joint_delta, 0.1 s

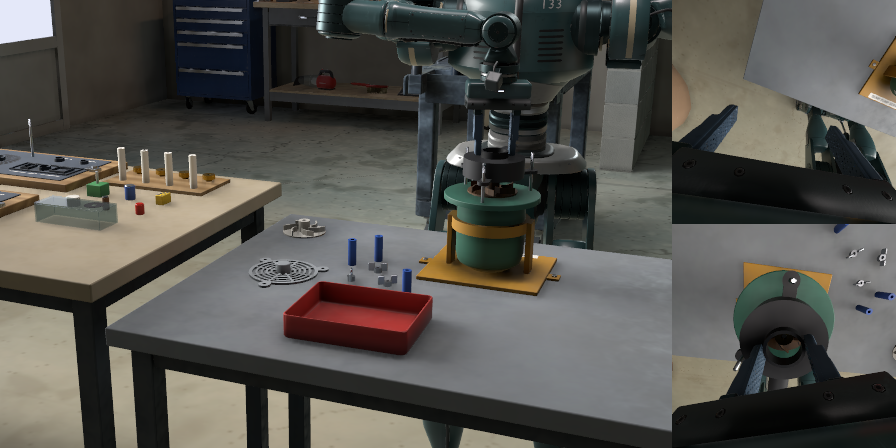R joints 97 19 -94 104 -84 87 73, 394 -14 233, 0 0 -100, 20 -98 0, 49. L joints 18 110 -7 128 112 -87 33, 299 373 310, 0 0 -100, 0 -100 0, 110. Torso joints 426. Base. Camera 2080 114 599, -93 -23 -29, -24 97 0

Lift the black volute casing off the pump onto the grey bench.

R537500522492543526494491 L502499495502497503501500 T502 B500500500
